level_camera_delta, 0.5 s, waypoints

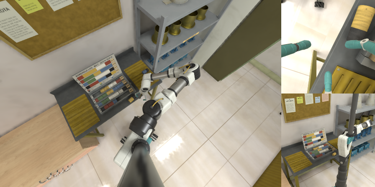R 6 1090 401, -12 99 2, -53 -8 84, 75, tips 0 -44 200, 37 22 199, -38 22 199. Base. Head -57 68. Camera 1183, 0 93 37, 100 0 0

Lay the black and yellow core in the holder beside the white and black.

R389516503510475495499t500500500i500500500m500500500 B500500500
